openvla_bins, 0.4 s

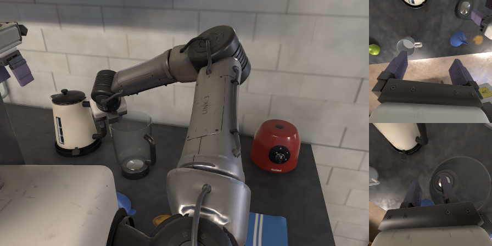R -237 -14 881, -21 44 87, 90 -27 35, 44. L -465 -123 759, 17 78 60, 88 14 -44, 94. Base. Camera 1550, 0 -87 -50

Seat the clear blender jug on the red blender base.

128 146 138 128 128 128 11 128 128 128 128 128 128 255 128 128 128
